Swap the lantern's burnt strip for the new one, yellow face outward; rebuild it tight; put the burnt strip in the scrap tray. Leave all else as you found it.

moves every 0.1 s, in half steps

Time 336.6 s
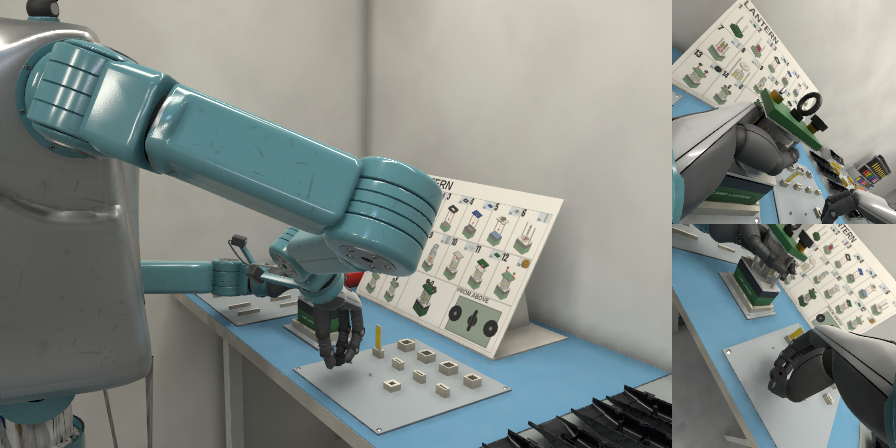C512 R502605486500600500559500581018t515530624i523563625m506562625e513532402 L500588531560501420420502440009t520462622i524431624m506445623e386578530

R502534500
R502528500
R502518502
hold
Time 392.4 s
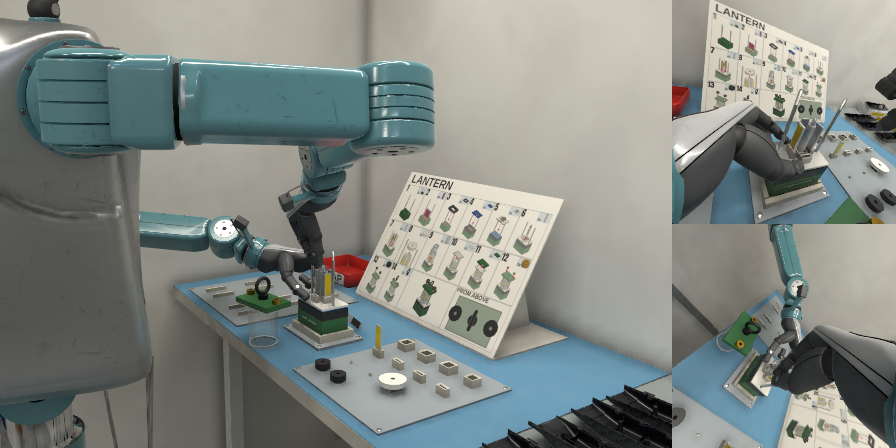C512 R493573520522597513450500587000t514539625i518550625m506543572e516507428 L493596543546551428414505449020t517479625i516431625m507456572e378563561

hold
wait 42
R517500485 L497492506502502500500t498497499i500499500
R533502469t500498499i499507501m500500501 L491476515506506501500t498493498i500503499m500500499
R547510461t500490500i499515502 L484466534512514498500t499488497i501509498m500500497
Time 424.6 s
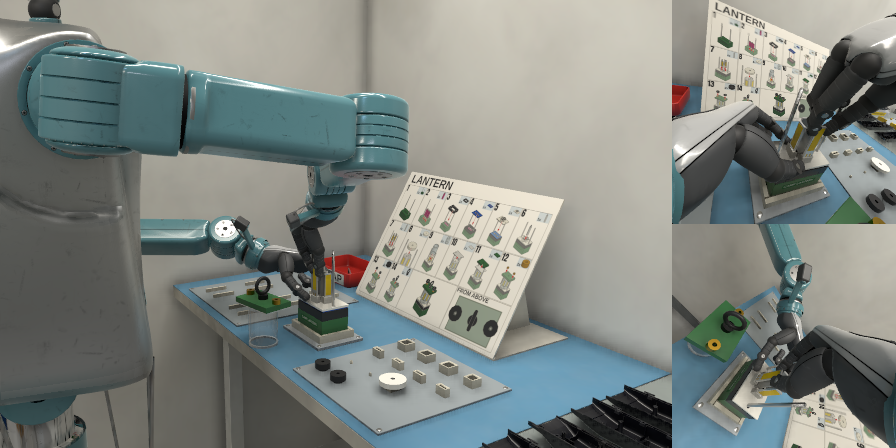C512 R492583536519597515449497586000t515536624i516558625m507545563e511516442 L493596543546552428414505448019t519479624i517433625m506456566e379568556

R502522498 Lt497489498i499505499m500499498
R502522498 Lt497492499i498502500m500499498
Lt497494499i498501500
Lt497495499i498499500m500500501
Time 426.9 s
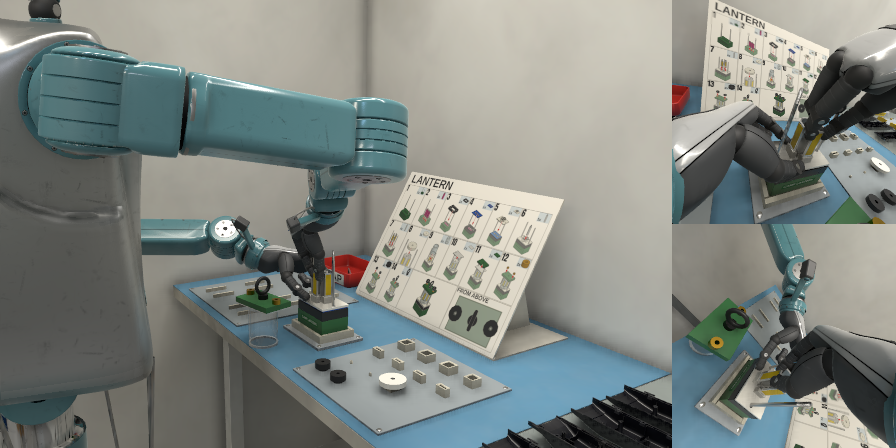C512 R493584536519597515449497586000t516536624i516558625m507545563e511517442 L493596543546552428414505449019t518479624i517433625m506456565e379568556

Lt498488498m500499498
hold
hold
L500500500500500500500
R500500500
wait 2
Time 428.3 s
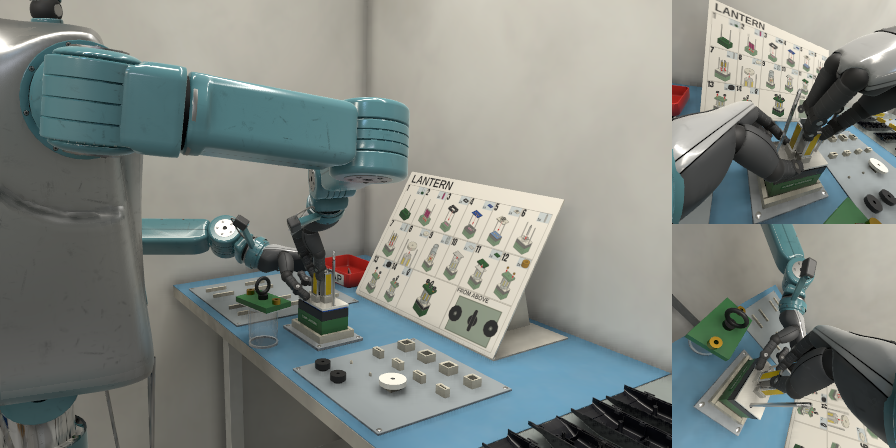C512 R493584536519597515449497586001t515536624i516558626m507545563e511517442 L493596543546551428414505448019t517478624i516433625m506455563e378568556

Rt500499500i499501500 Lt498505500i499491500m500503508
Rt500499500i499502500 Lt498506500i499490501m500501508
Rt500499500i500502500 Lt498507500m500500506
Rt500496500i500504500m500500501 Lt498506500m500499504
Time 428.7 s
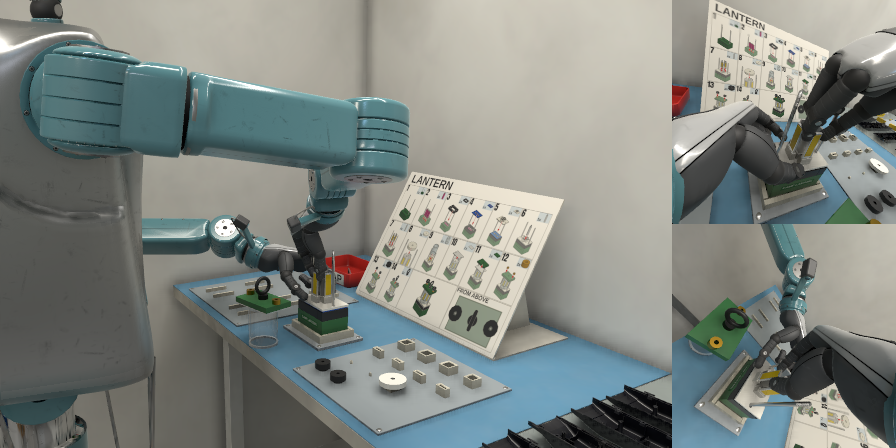C512 R493584536519597515449497586005t516533624i515561626m507545563e511517442 L493596543546551428414505448028t516483624i515423625m506457572e378568556

Rt500494500i500506499m500500502
Ri499506499m500499507
Ri499505499m500499505 Lt500499500
R500500500t499500500i499503500m500498505
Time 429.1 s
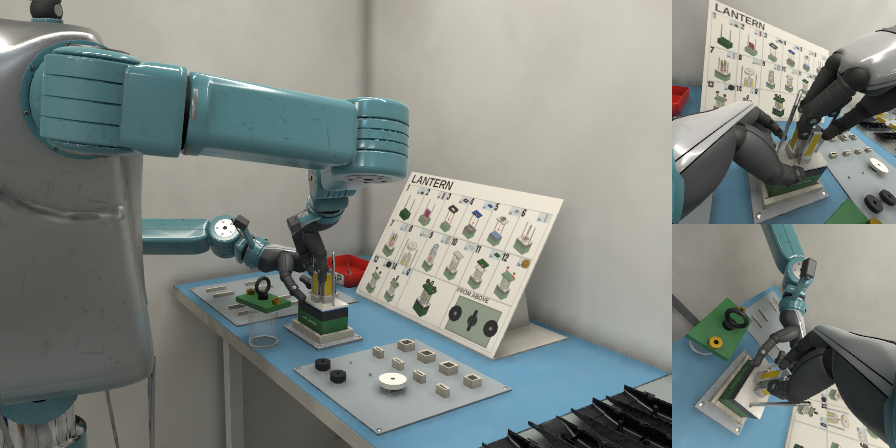C512 R493584536519597515449497586013t515528624i515567625m507544569e511517442 L493596543546551428414505449032t515486624i515422626m506457574e378568556

R498486498m500499504 L500502500500500502500t500498500
R495468495 L498504500501500504500
R491454492i500498500 L498496500501500504500t500498500
R490446488m499500502 L496484501
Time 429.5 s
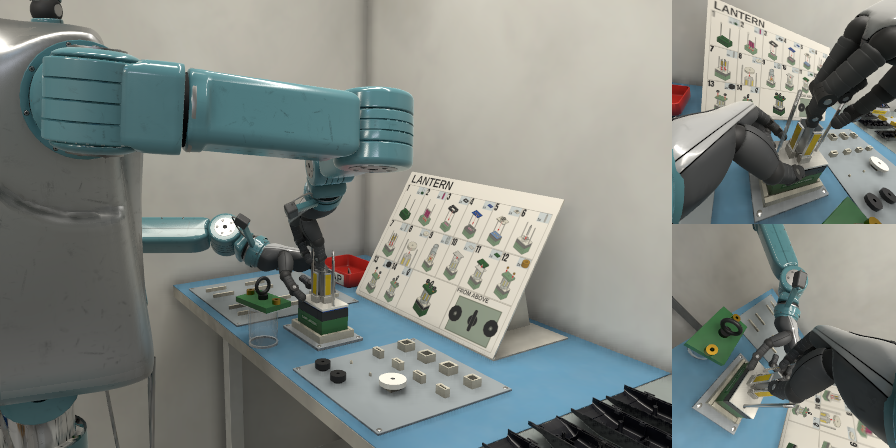C512 R492577535519597515449497586012t515528624i515568625m507543572e512514441 L492595543545553428414503449030t515485624i515422626m506457574e378567556

R491434480i500497500m499501502 L495478507494500497500
R495426471 L490482511489500494500
R506446463500512502500e514458462 L485486516479500491500
R515474460499526504500 L482488521474500488500
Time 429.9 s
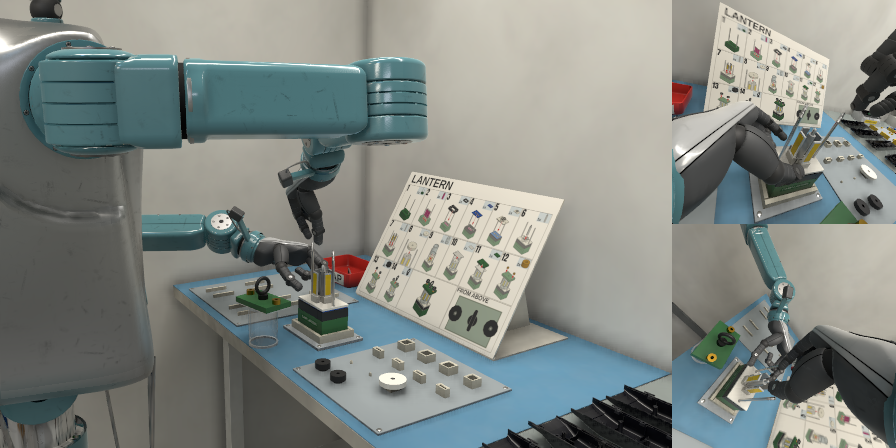C512 R492565528519597514454497589011t515528624i515566625m506543574e515506435 L490591546548543423414502448030t515484624i515422626m506457574e376567557

R524494455501534506500 L482488525470498485500
R528502450501536508500 L482486525470498485500
R531504446501538508500 L482488521474498486500
R529504446501538506500 L485490518480500489500
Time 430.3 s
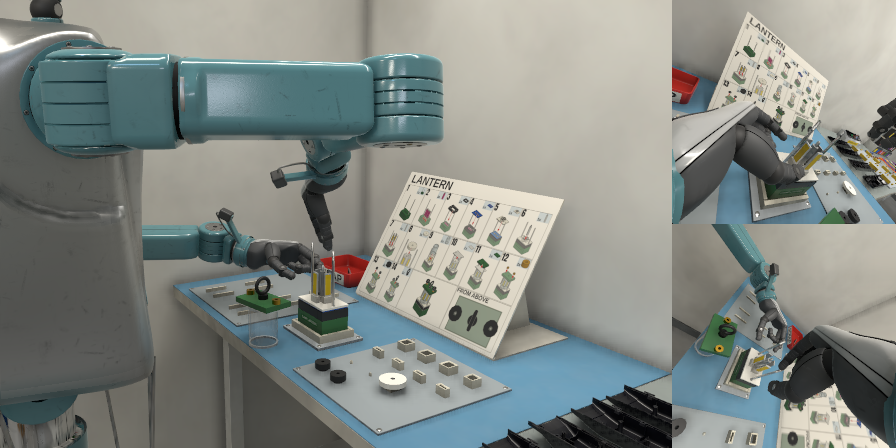C512 R497565518517598510479494598011t515528624i515566625m506543574e518505424 L486588550552522417415501447030t515484624i515422626m506457574e375570552

R529504448499538506500 L490496511487500494500
R531502448499536506500
R528502454501532506500
R523502461501526504500e500504464
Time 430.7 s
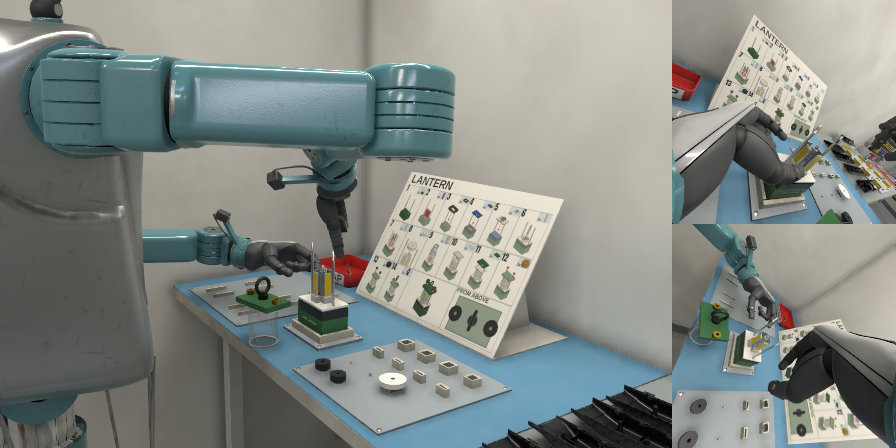C512 R503565508515599506503493600011t515528624i515566625m506543574e519508413 L486587551552517416415500447030t515484624i515422626m506457574e375571550

R512502478499516504500e502494478
R504502490e501494494
hold
hold
hold
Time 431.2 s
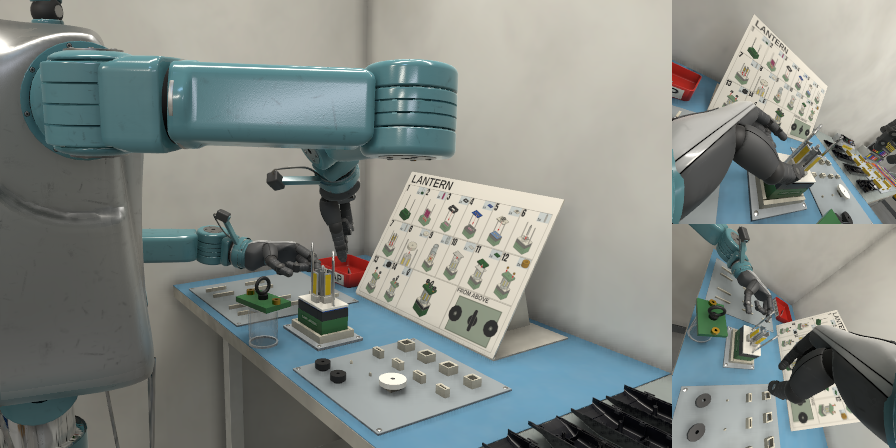C512 R504566505514599505508494599011t515528624i515566625m506543574e519507410 L486587551552518416415500447030t515484624i515422626m506457574e375571551

hold
hold
hold
R498500500
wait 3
Lt500501500i500499500
Lt500505501i501493501m499500508
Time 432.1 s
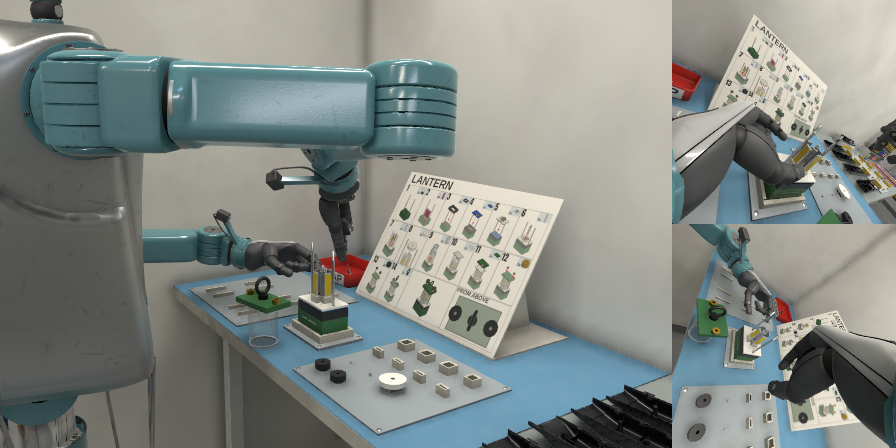C512 R504566505514599505508494599011t515528624i515566625m506543574e519507411 L486587551552518417415500447030t515484624i515422626m506457574e375571551

Lt500515501i504484501m498490530
Lt500523499i507480500m499462546
Lt500522498i506482499m501440540
Lt500515498i505487498
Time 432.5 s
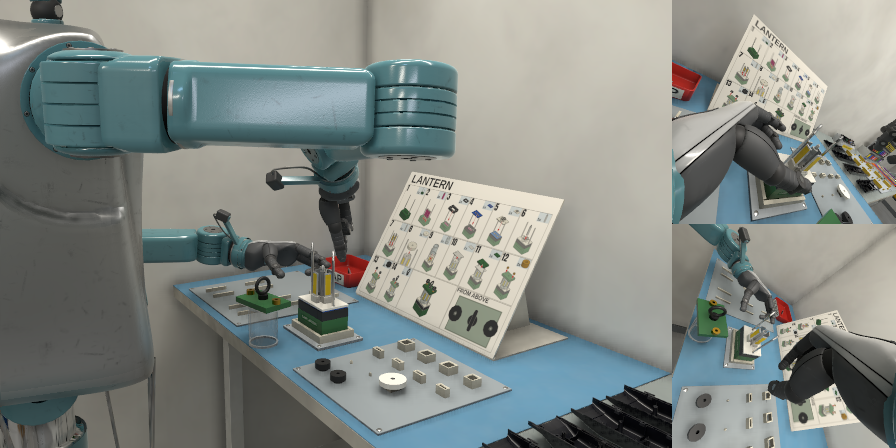C512 R504566505514599505508494599011t515528624i515566625m506543574e519507411 L486587551552518417415500447078t515505625i521401626m504424622e375571551

Lm502471503
Lm501489499
hold
Lm500498500
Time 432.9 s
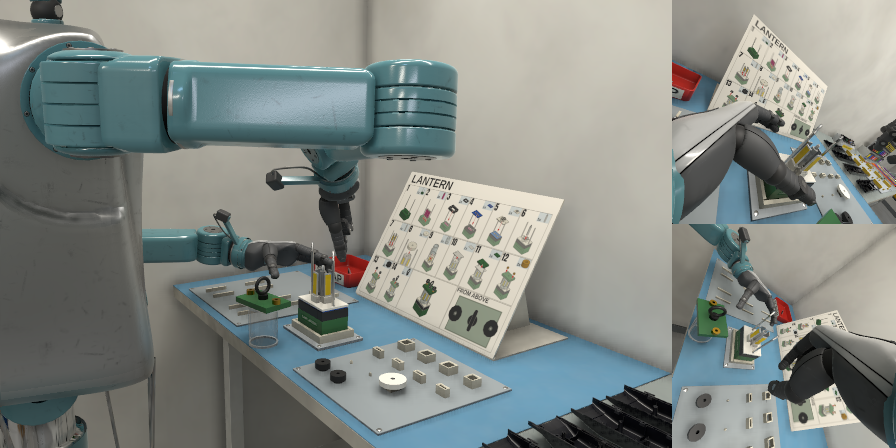C512 R504566505514599505508494599011t515528624i515566625m506543574e519507411 L486587551552518417415500447096t515512623i523394624m507394625e375571551

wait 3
Rt500496501i500505502m500500504
Rt500485503i501517503m499501519
Rt500471501i504529501m499520540
Rt501466498i507532498m499550545
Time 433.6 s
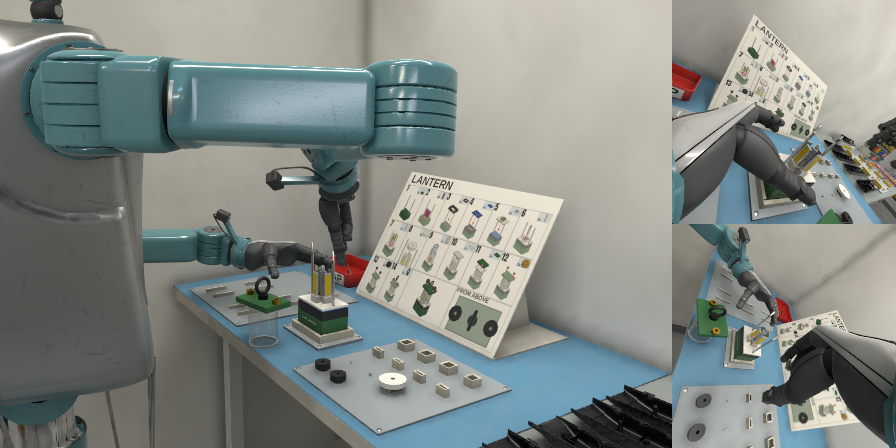C512 R504566505514599505508494599047t515509626i517589628m505551605e519507411 L486587551552518417415500447096t515512623i523394624m507394625e375571551

Rt501473496i506523496m501560531
Ri505512497m501541510
Rm501521501
hold
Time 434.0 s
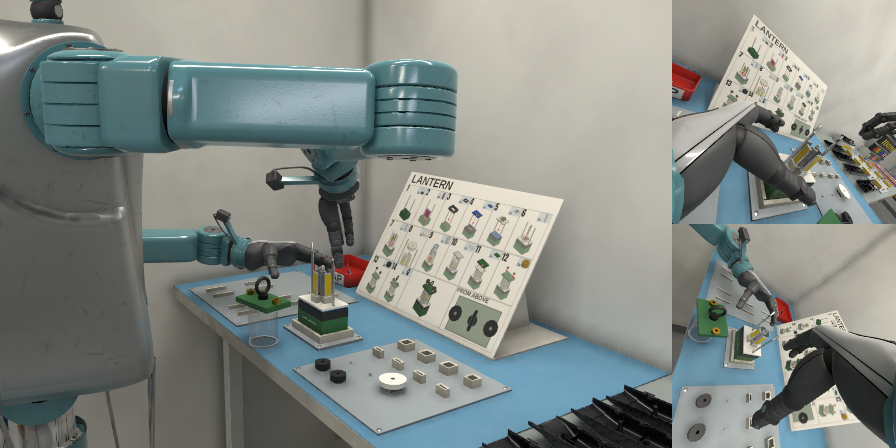C512 R504566505514599505508494599096t516488623i523606624m506604626e519507411 L486587551552518417415500447096t515512623i523394624m507394625e375571551

Rm501504500
hold
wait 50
R508510491500510500500t500509502i500493501m500497500 L477500490496496497500t500493501i500507501m500503500
R515522480500522502500t500514502i500488501m500492500 L452502482493490495500t500487501i500512501m500509500
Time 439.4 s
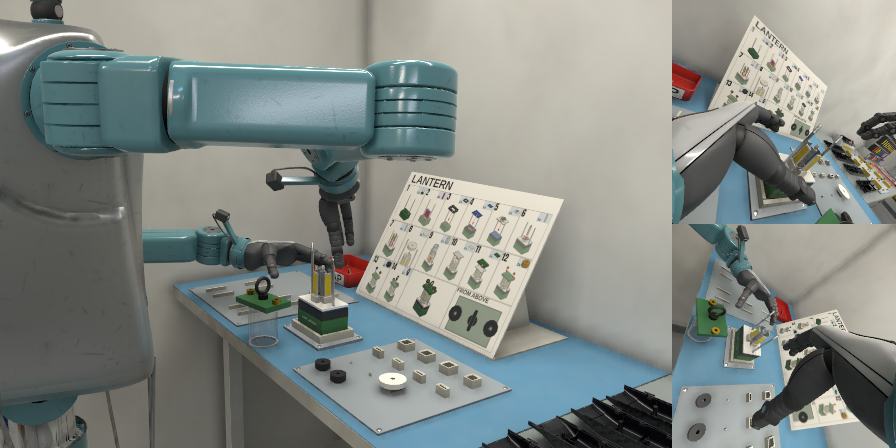C512 R505566505514599505511494599096t516489623i523604624m507606625e519508410 L484587551553516417416500446096t515511623i523396625m507394625e373572550

R521530471501530504500t500517501i500485501m500488500 L437504475491488494500t500484501i500515501m500512500
R524534467501534506500t499512500i500487500m500488500 L437504475491488492500t500492500i501506500m500512500
R528538466501536506500t499511500i500488500m500488500 L437504474491488492500t500495500i501505500m500505500
R528540466501536506500i500495500m500488500 L437504474491486492500i500503500m500505500
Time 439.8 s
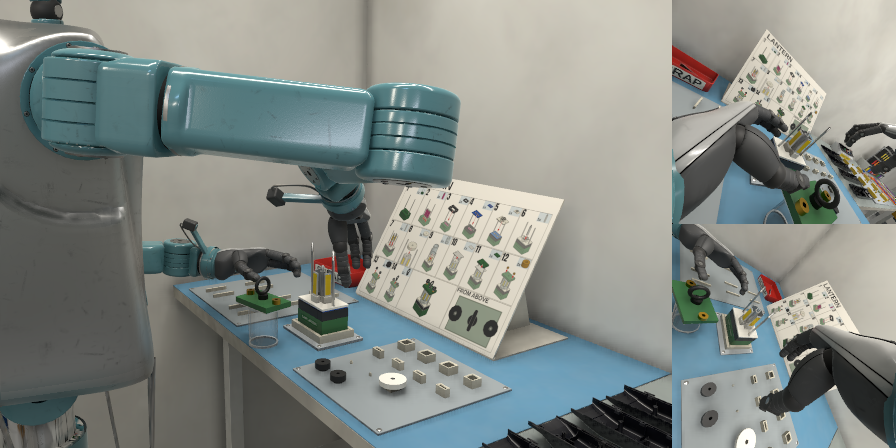C512 R510573498511599502534494594067t515507624i523586625m507591625e518514405 L471588546561509421421500439074t515497624i524409625m506407625e359574539

R526538466501536506500t500507500i500495500m500489500 L437506474491486492500t500495500i500501500m500501500
R526538464501536506500t501505500i500498500m499500500 L442510472491486492500t500492500i500502500m500503500
R528538466501536506500t501515498i500492499m500497499 L461520467493490495500t500499500i500501500m500501500e472500437
R528540466499538506500t500501500i500499500m500498500 L482532465495494495500t500502500m500503500e494504448
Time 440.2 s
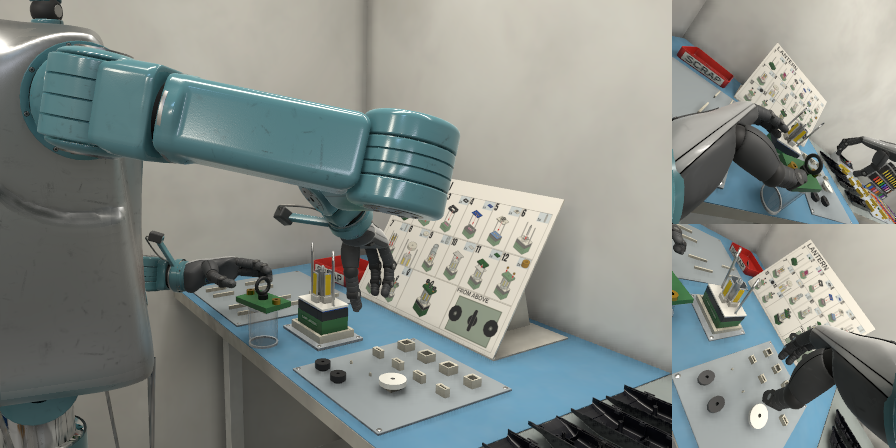C512 R515581491507600501557495582052t515516624i523581625m506584625e517520401 L460590540569502428428500431065t515491624i524412625m506410625e349574525

R528538466499538506500t500511499i500493500m500490499 L501540468496498497500t500504500m500502500
R528538466501536506500t500493501i500502501m500498501 L517542472
R526536468501536506500t500494500 L522538475
R521536471501534504500e495516495 L522536477
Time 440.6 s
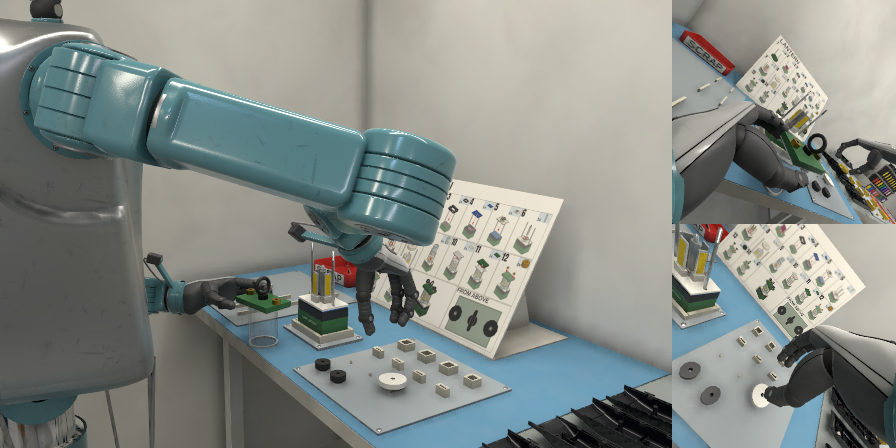C512 R520589484502600500577499564048t515517624i523579626m506579626e515524398 L462598534570500428428500430068t515494624i524412625m506412625e353576518

R518542477499526504500m500501500 L514522486
R513550482500514502500 L505508495
R506552491500506502500
R503546496500502500500
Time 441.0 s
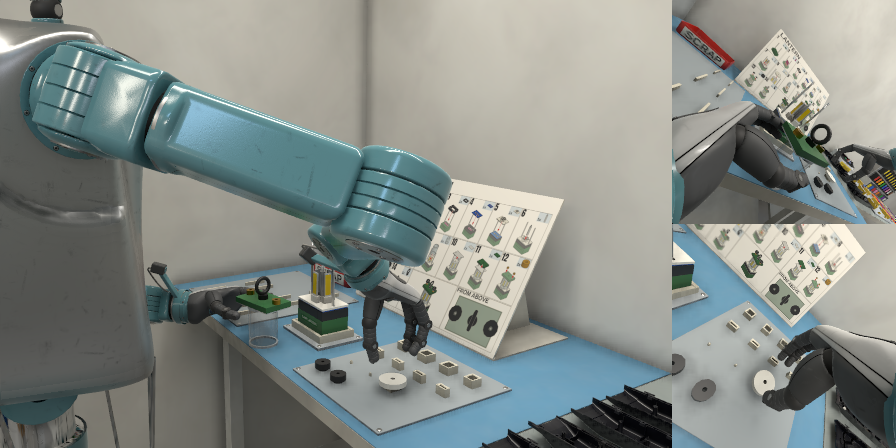C512 R523599480500600500585500553052t515513624i523580626m506580626e514529397 L464601532570500428428500430068t515494624i524412625m506412625e356577517

R502528500
R500512500
hold
hold
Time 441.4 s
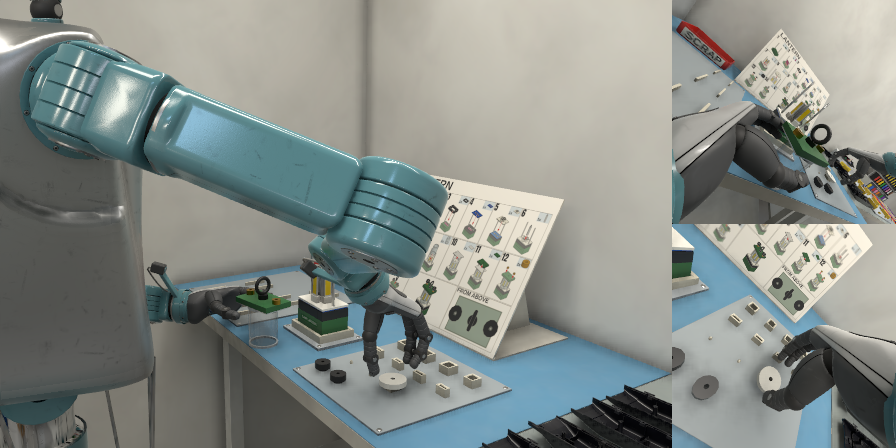C512 R523603480500600500585500553052t515513624i523580626m506580626e513531398 L464601532570500428428500430068t515494624i524412625m506412625e356577517

R500512500 L509502493
R498524500 L516506486e508502503
R498530498 L519506483e509502508
R500526500 L517504485e507502507
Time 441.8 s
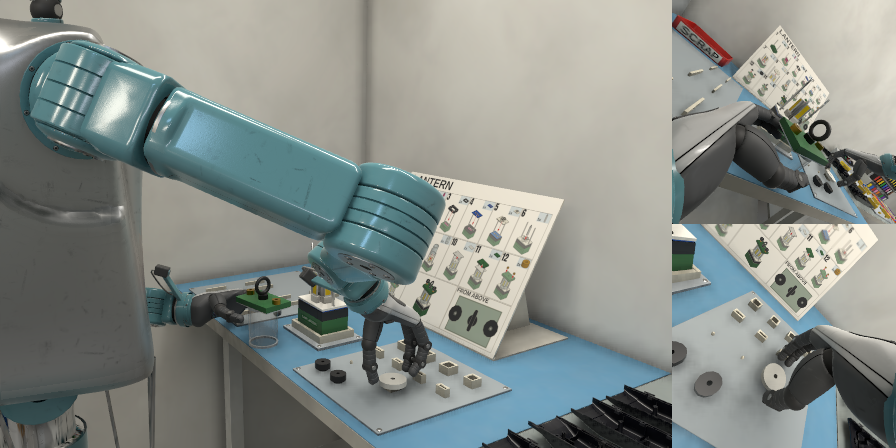C512 R523606480500600500585500553052t515513624i523580626m506580626e512533398 L466601530570500428428500430068t515494624i524412625m506412625e357577517

R500518500 L512502490
L505502497
hold
hold
Rt500503500i500497499m500497499 Lt500497500i500503500m500503500
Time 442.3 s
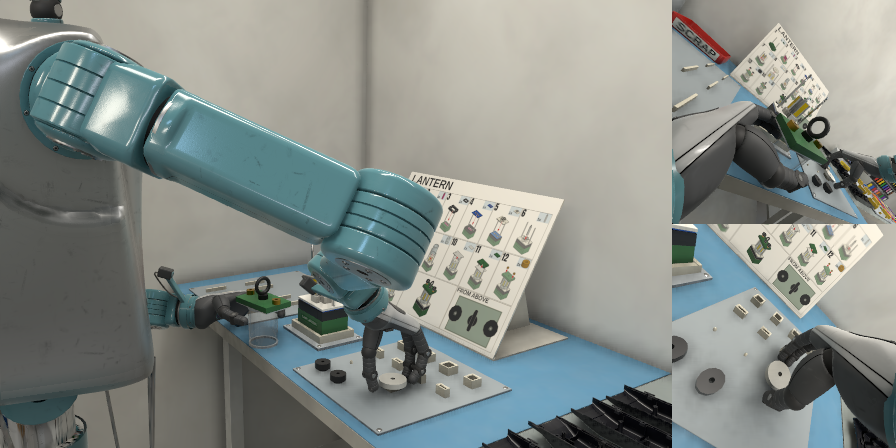C512 R523609480500600500585500553052t515513624i523580626m506580626e512534399 L468602529570500428428500430068t515494624i524412625m506412625e358578517

Rt500506500i500495499m500495499 Lt500494500i500505500m500505500
Ri500495500m500495500 Li500505500m500505500
Rt500505500i500496500m500496500 Lt500495500i500505500m500505500
Rt500504500i500496500m500496500 Lt500496500i500505500m500505500
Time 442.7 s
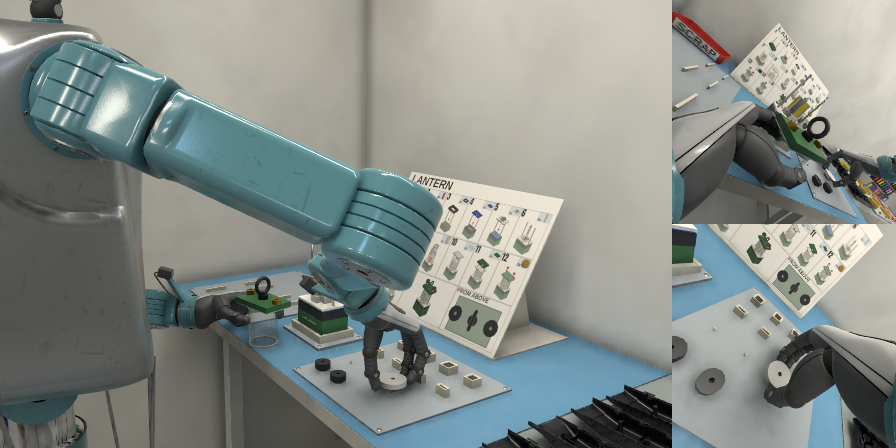C512 R523609480500600500585500553041t515519624i523575625m506575625e512534399 L468602529570500428428500430057t515489624i524417625m506417625e358578517

Ri501495500m500495500 Lt500496500i500505500m500505500
Rt500503500 Lt500496500i500505500m500505500
Rt500499500i500496500m500499500 Lt500496500i500501500m500501500
Rt500504500i499499500m500499500 Lt500497500i500501500m500501500
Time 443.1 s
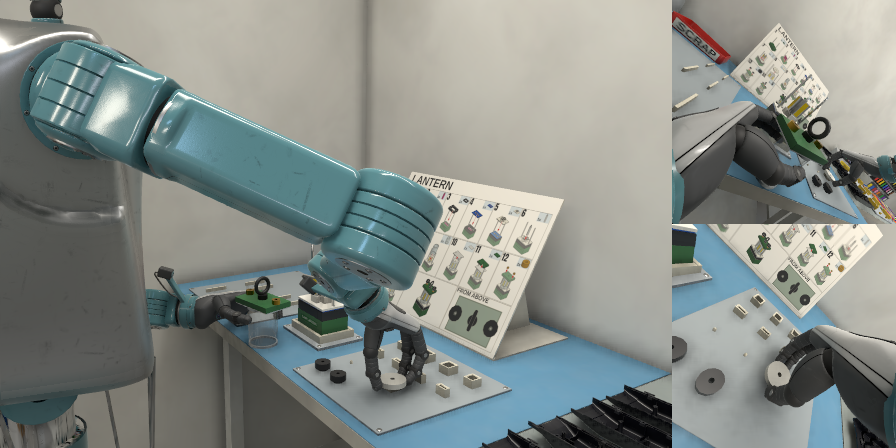C512 R523609480500600500585500553037t515520624i524571625m506571625e512534399 L468602529570500428428500430050t515486624i524421625m506421625e358578517

Rt501510498i499497499m500497499 Lt501491499i499504499m500504499
Rt501515497i499496499m500495498 Lt501486498i499508499m500507498
Rt501511498 Lt501485498m500508498
Ri500494499m500494498 Lt501484498i500509499m500509498
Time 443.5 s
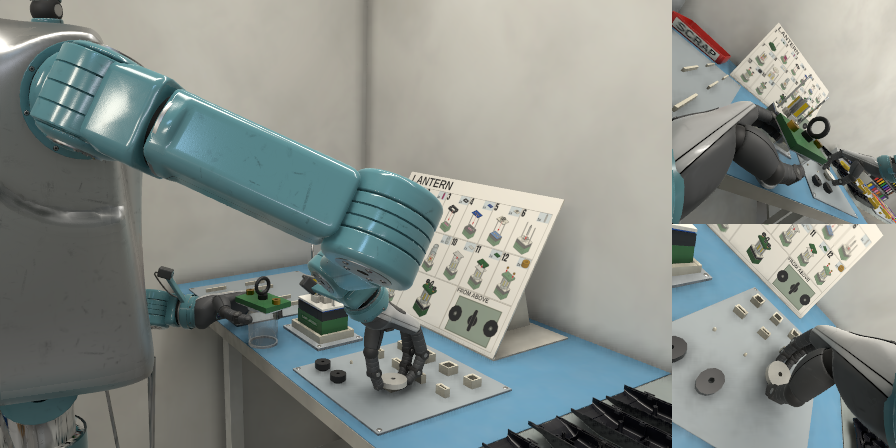C512 R523609480500600500585500553034t515522624i524571625m506571625e512534399 L468602528570500428428500430048t515484624i524422625m506422625e358578517

hold
Rt500510498m500494499
Ri499495499 Li499508499
hold
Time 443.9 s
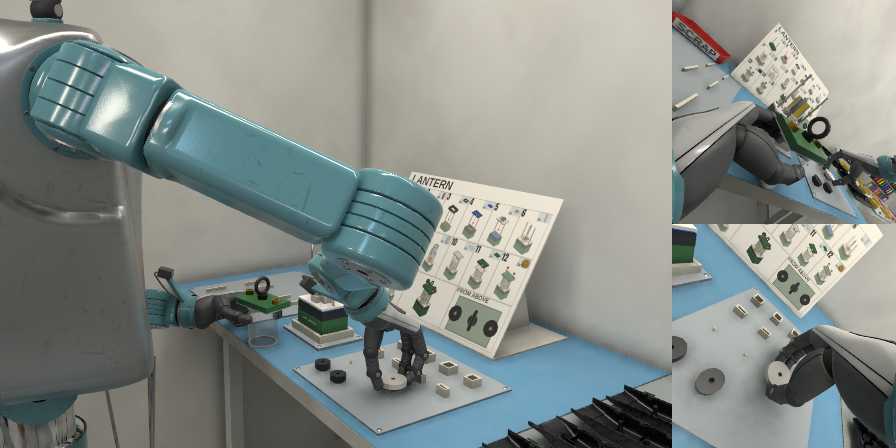C512 R523609480500600500585500553034t515522624i524571625m507571625e512534399 L468602529570500428428500430047t515485624i524422625m507422625e358578517

hold
R500476500 L500490500
R497452504e511474498 L500480500
R491434517e513468508 L500476498
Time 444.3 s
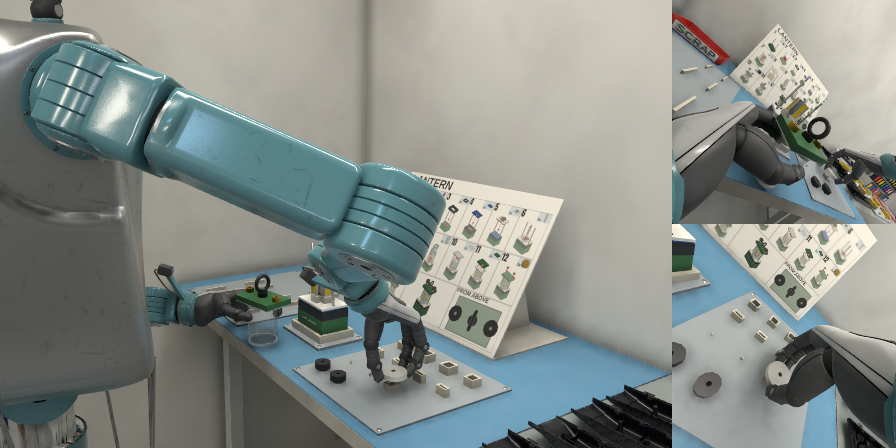C512 R523606480500600500585500553034t515522624i524571625m507571625e513531398 L468601529570500428428500430047t515485624i524422625m507422625e357577518

R482430536e514472527 L500476498
R472428558e514478551 L500474500
R464430573e513482571 L500476502
R458430580e509482583 L500476502
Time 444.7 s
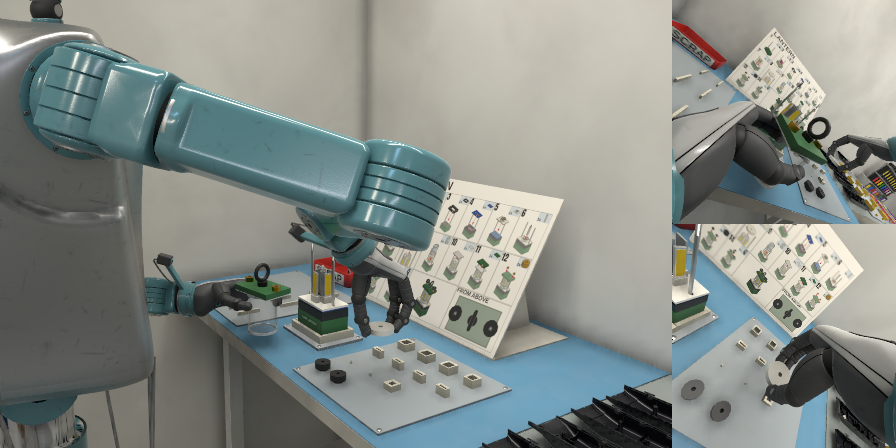C512 R518590491500600500585500553034t515522624i524571625m507571625e516526408 L468595528570500428428500430047t515485624i524422625m507422625e354576520

R458430582e504480588 L500476500
R458430582e497478593 L500476498
R458430582e493474590 L500476500
R460438585e485476593 L500476500
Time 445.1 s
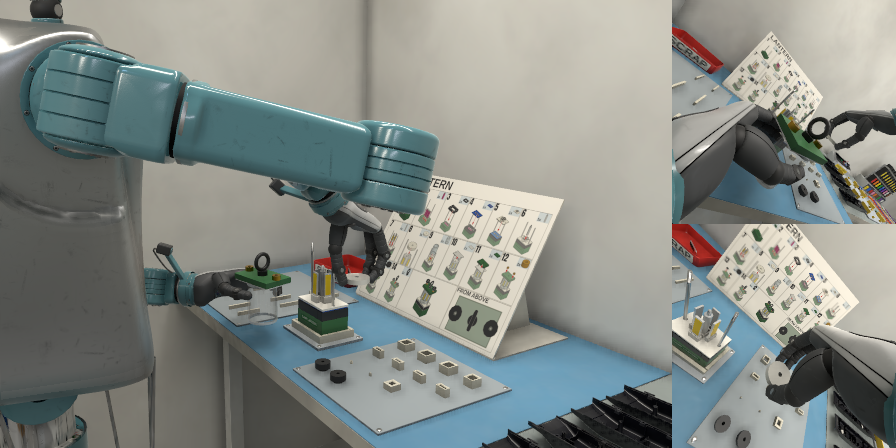C512 R509575508500600500585500553034t515522624i524571625m507571625e515522427 L468590528570500428428500430047t515485624i524422625m507422625e352575522

R459450587e479478592 L500476500
R461466589t502511498e468484594 L500476500
R461480589e463490589 L500476500
R463494587e456498584 L500474500
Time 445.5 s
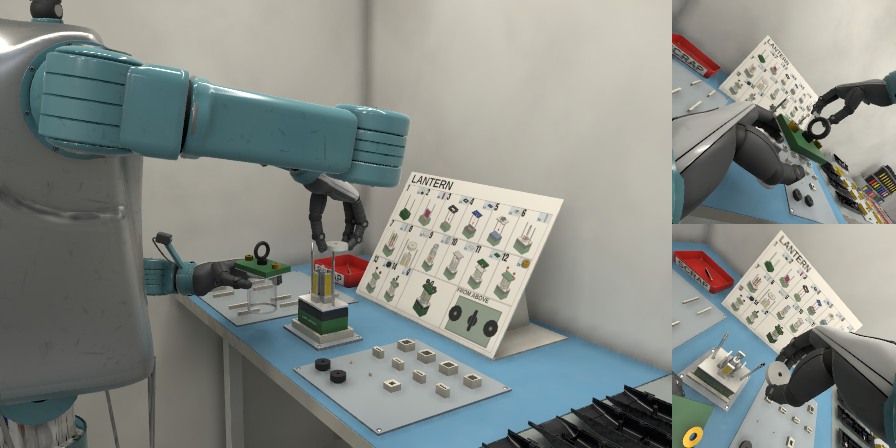C512 R500567526500600499585501553034t516522624i524571625m507571625e509518446 L468585528570500428428500430047t515485624i524422625m507422625e350574525

R467506578t501512498i499494499m500493498e456502572 L500478500
R479524551t501514498i499493499 L500486500
R490542523t501516497m499492498
R499550506 L500498500
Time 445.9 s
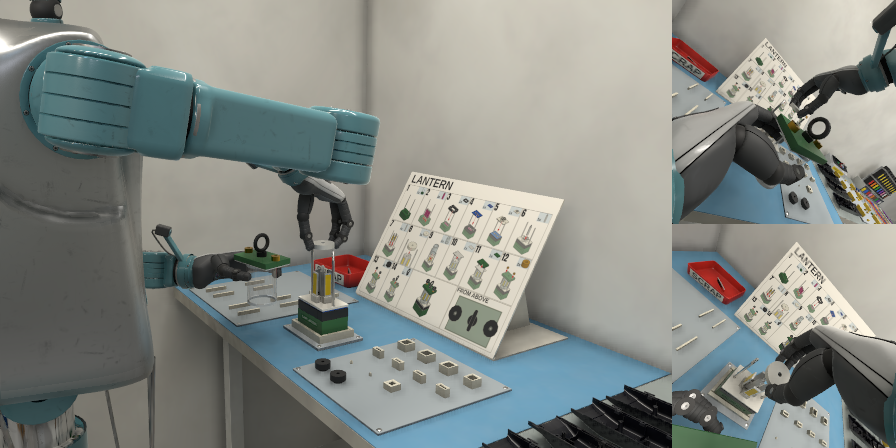C512 R496572538500600499585501553034t516522624i524570625m506571625e502520456 L468582528570500428428500430047t515485624i524422625m507422625e349573528

R500546502i499492498
R500528500m500492497
hold
hold
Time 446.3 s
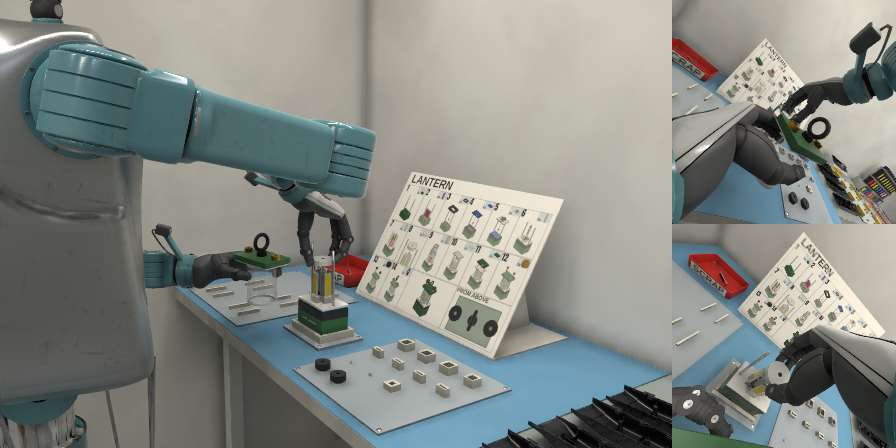C512 R496578538500600500585500553033t516522625i524570625m506570625e501524456 L468582529570500428428500430047t515485624i524422625m507422625e349573528

hold
R500502502
R500506502
R500508502
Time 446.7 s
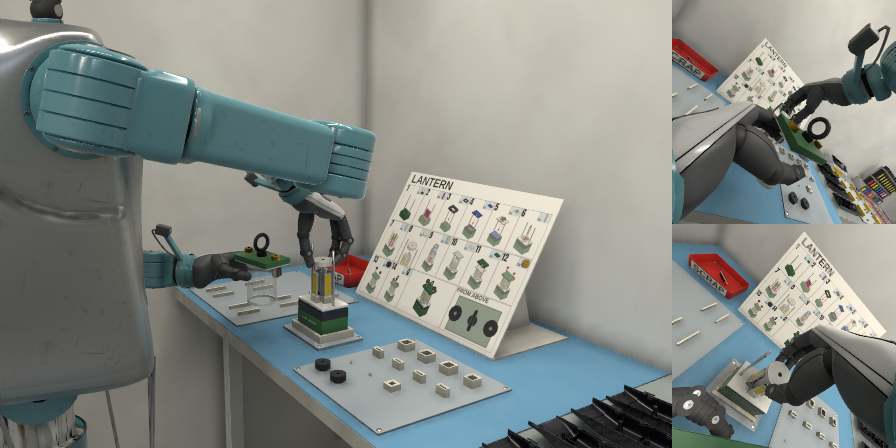C512 R496579538500600500585500553033t516522625i524570625m506570625e501524456 L468582529570500428428500430047t515485624i524422625m507422625e349573528

R500508500
R500508500
R500510500
R500512500
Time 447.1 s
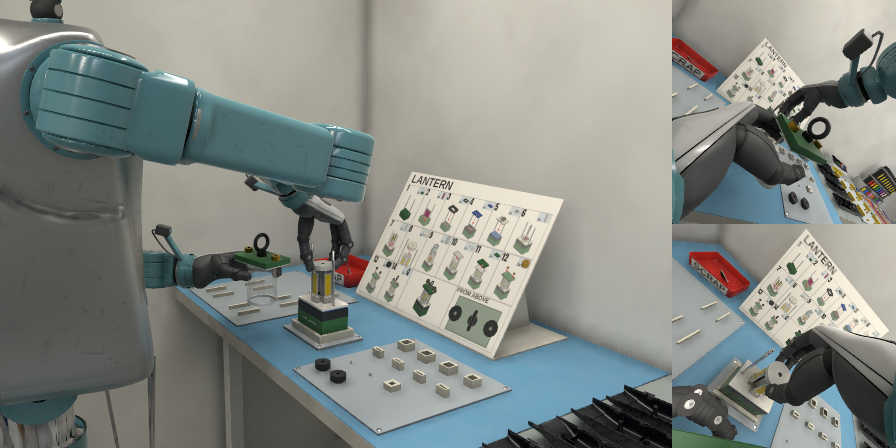C512 R496580538500600500585500553033t516522625i524570625m506570625e501525456 L468582529570500428428500430047t515485624i524422625m507422625e349573528

R500512500
hold
Rt500515496
hold
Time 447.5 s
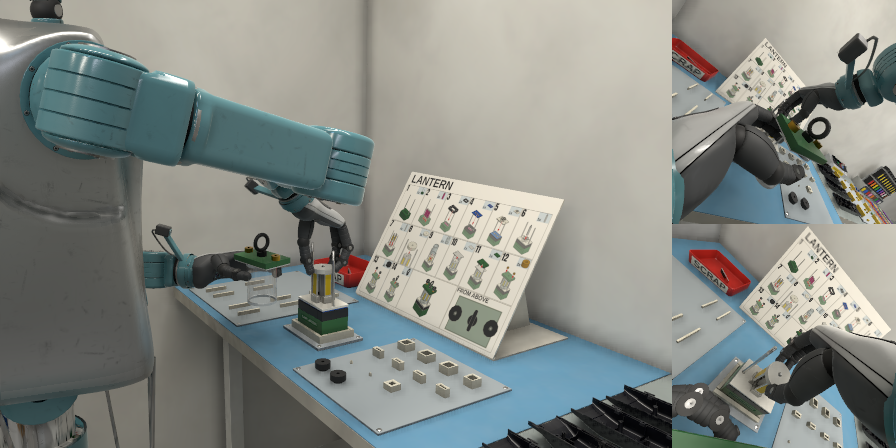C512 R496582538500600500585500553033t516522624i524570625m506570625e500526456 L468582529570500428428500430047t515485624i524422625m507422625e349573528

hold
Rt500508499i500497499m500496499
Rt501500500i500501500m500500501
Rt501499500m500501500
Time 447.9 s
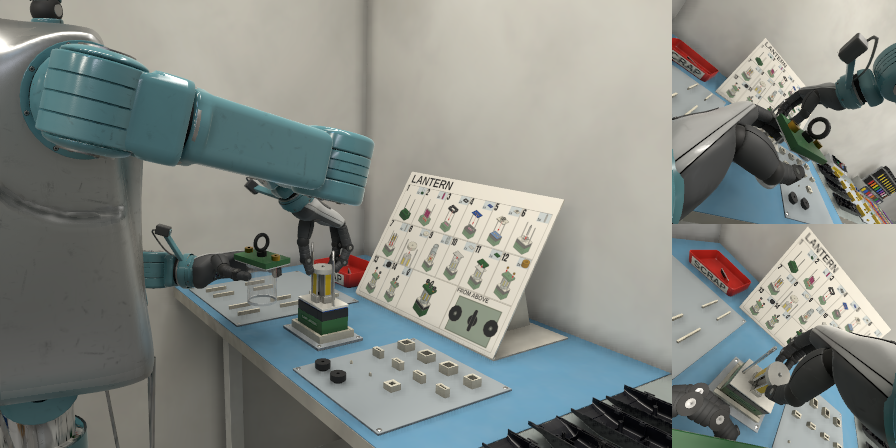C512 R496582538500600500585500553035t515521624i524570625m506571625e500526456 L468582529570500428428500430047t515485624i524422625m507422625e349573528

Rt501499500i500502500m500502500
Rt500499500i500502500m500502499
Rt500498500i500503500m500503500
Rt500495500i500506500m500506500 Lt502483497m499508499
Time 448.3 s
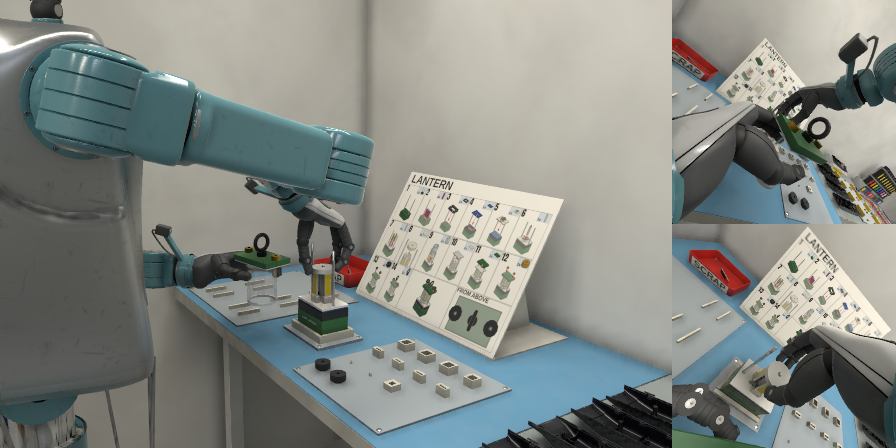C512 R496582538500600500585500553040t516519624i524574625m506574625e500526456 L468582529570500428428500430047t515485624i524422625m507422625e349573528

Rm500505500
hold
Rt499499500
R500488500
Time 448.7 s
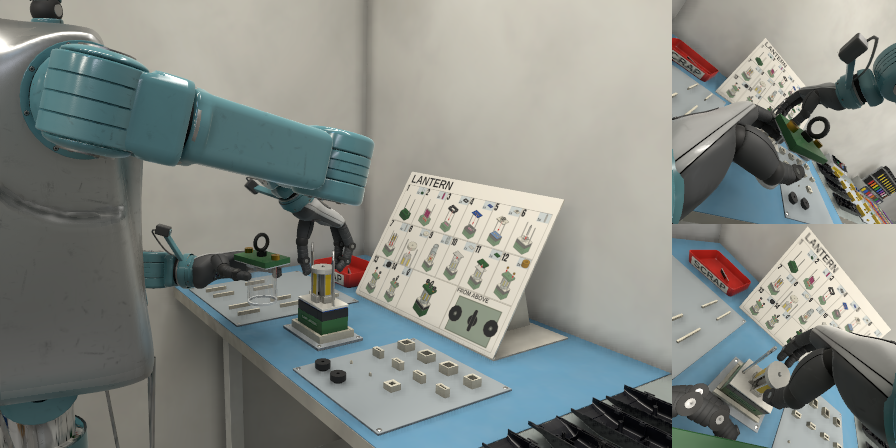C512 R496581538500600500585500553048t515515624i524578625m506578625e500526456 L468582529570500428428500430047t515485624i524422625m506422625e349573528

R500464500e506476503
R500442498e510464502
R501430496
R503432480500496500500 L500488500
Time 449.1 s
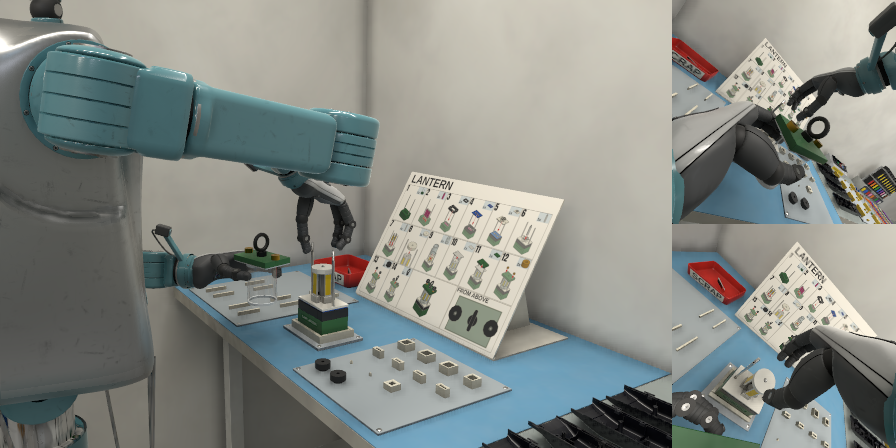C512 R496569538500600500585500553049t515515624i524578625m506578625e502520456 L468582529570500428428500430047t515485624i524422625m506422625e349573528

R512444453500490500500 L500468500
R520456428498484500500 L500452500
R522466414498480500500e551480411 L500446498
R523472411500478500500e546480402 L504446501
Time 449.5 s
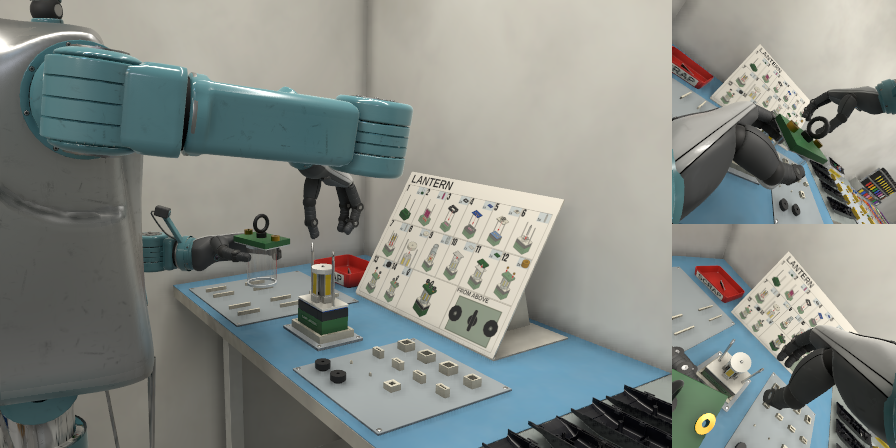C512 R499561525500600500579500561049t515515624i524578625m506578625e511515443 L468574528570500428428500430047t515484624i524422625m506422625e347570536

R523474409500478502500 L508446503
R522476416500482502500 L521452509500504500500
R517480432500486500500 L538468516500510500500
R511488455498490500500 L555482525500516500500
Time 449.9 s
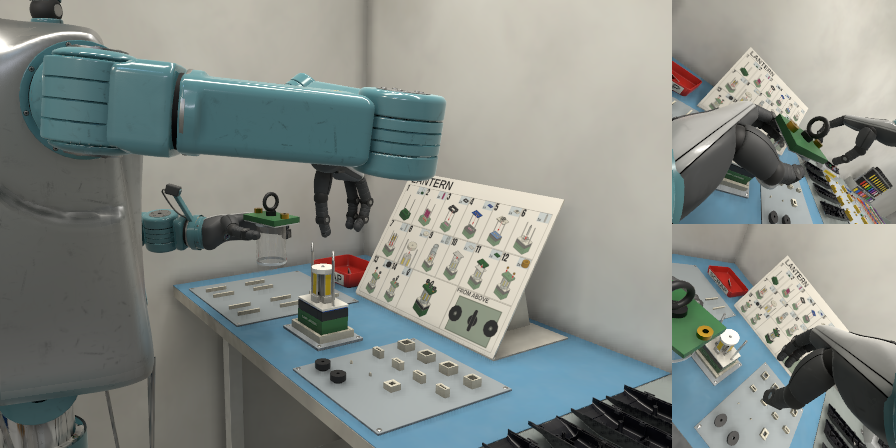C512 R504556507500600501569499572049t515515624i524578625m506578625e517513423 L474564531566500425425500434047t515485624i524422625m506422625e351563554

L562492528500518500500
L564498529498516498500
L564500529498516500500
R500500500 L563502526500516500500e577506513
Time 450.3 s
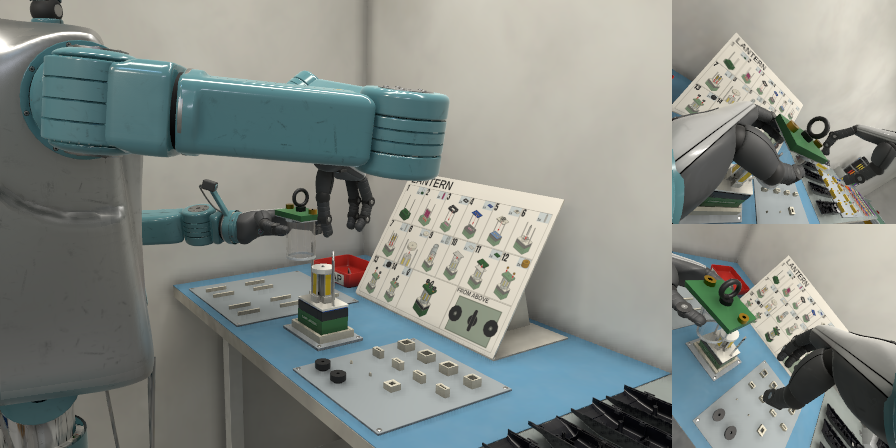C512 R504556505500600500569500573049t515515624i524578625m506578625e518513421 L487563536556499417417500444047t515485624i524422625m506422625e366566557

L561502526502516500500
L547510520500512500500
L527520510
L508520503
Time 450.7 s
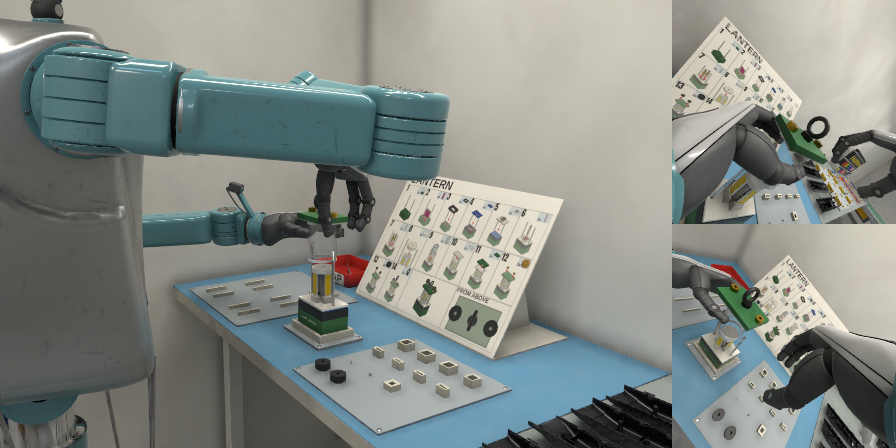C512 R504556505500600500569500573049t515515624i524578625m506578625e518513421 L495566540550499413413500450047t515484624i524422625m506422625e379567557

L500510500
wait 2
L500500500
L500502500
L500506502504498501500
